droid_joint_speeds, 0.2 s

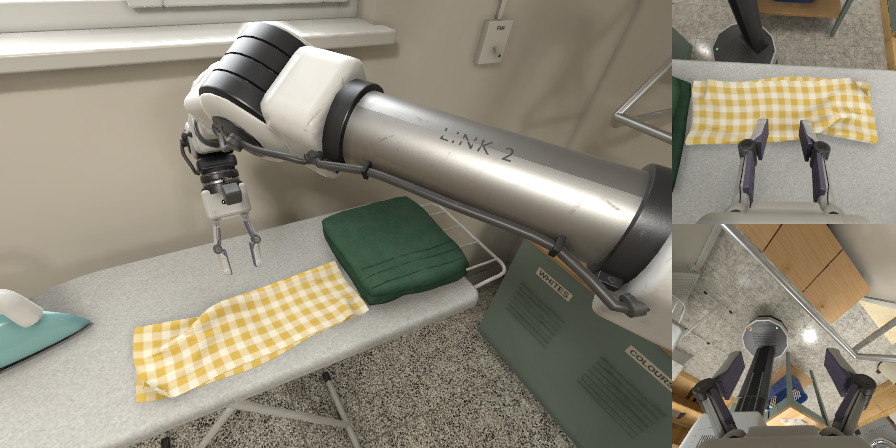R joints 154 0 88 0 -66 0, 564 -247 1330, 0 0 -100, 0 -100 0, 96. L joints 123 78 51 -43 -90 -3, 233 742 998, -40 -41 -82, -71 70 0, 40. Torso joints 810. Camera -124 451 1461, 72 24 -64, 35 -94 4

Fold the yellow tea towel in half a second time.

[-0.01, 0.00, -0.01, 0.00, 0.00, 0.00, 0.00, -0.39, 0.10, 0.39, 0.17, 0.56, 0.12, 0.42, 0.000]
